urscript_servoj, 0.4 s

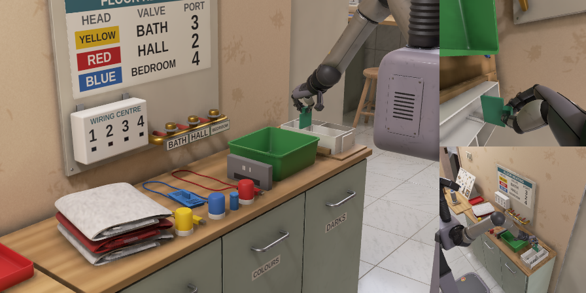R joints 136 31 -5 104 -155 -31 98, 552 -381 112, 14 -58 -81, 99 14 8, 7, tips 13 30 104, 18 50 106, 3 49 105, -8 34 55. Torso joints 713. Base. Camera -411 1186 619, 61 -73 -32, -77 -64 -1
servoj([2.3761, 0.5364, -0.0807, 1.8161, -2.7068, -0.5444, 1.7080])
rq_move(233)
set_thumb([0.013, 0.030, 0.104])
set_index([0.018, 0.050, 0.106])
set_middle([0.003, 0.049, 0.105])
set_ring([-0.008, 0.034, 0.055])
set_torso([0.713])
set_base([0.000, 0.000, 0.0000])

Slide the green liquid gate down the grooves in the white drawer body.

servoj([2.3170, 0.5657, -0.0484, 1.7957, -2.7423, -0.5765, 1.7212])
rq_move(255)
set_thumb([0.014, 0.043, 0.099])
set_index([0.017, 0.044, 0.104])
set_middle([0.003, 0.044, 0.103])
set_base([0.000, 0.000, -0.0001])
